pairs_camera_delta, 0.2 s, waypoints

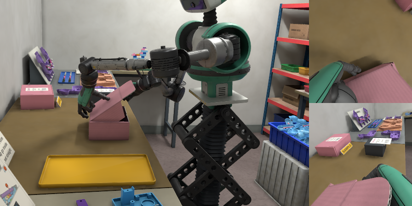R -182 -11 1556, -71 70 -6, -33 -26 91, 4, tips 15 33 125, 24 51 126, 6 53 124, -10 43 56, -22 42 51. L -251 16 1434, 47 54 69, 80 -59 -8, 96, tips 13 13 122, 24 -106 124, 6 -106 125, -10 -40 66, -21 -39 60. Base. Camera 495, 6 -97 -25

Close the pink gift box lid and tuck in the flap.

R: position x=+0 y=+0 z=-1 grip=+20 thumb thumb_x=+0 thumb_y=-10 thumb_z=+0 index index_x=+0 index_y=+18 index_z=-1 middle middle_x=+0 middle_y=+12 middle_z=+1 ring ring_x=+0 ring_y=-1 ring_z=+2 little little_x=+0 little_y=+0 little_z=+3 | L: position x=+0 y=+1 z=+1 rotation rx=-0.1 ry=-0.1 rz=+0.1 thumb thumb_x=+2 thumb_y=-4 thumb_z=+1 index index_x=+0 index_y=+0 index_z=+0 middle middle_x=+0 middle_y=+0 middle_z=+0 ring ring_x=+0 ring_y=+0 ring_z=+0 little little_x=+0 little_y=+0 little_z=+0 | base forward=+0 left=+0 turn_left=+0.0
